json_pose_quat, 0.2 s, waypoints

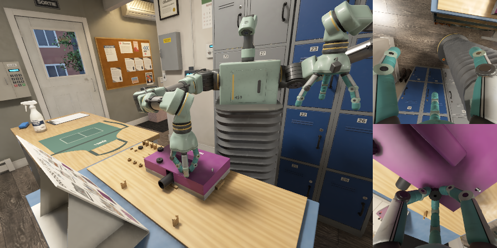R 518 -224 92, 0 0 -100, 25 97 0, 19, tips 0 -17 146, 16 9 146, -15 10 146. L 344 225 287, 0 0 -100, 21 -98 0, 142, tips 0 82 147, 71 -41 147, -71 -41 147. Base. Camera 1006 -72 445, -91 -25 -34, -24 97 -7
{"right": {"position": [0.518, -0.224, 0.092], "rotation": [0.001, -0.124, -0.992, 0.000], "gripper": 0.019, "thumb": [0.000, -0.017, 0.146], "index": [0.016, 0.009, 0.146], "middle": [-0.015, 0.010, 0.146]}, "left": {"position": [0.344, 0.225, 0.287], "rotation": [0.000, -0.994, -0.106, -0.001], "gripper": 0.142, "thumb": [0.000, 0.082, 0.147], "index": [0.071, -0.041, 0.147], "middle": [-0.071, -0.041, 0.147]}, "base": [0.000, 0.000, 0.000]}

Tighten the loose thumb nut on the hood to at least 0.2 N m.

{"right": {"position": [0.519, -0.223, 0.091], "rotation": [0.001, -0.401, -0.916, 0.000], "gripper": 0.005, "thumb": [0.000, -0.007, 0.142], "index": [0.004, 0.001, 0.140], "middle": [-0.004, 0.002, 0.140]}, "left": {"rotation": [0.001, -0.994, -0.106, -0.001]}}
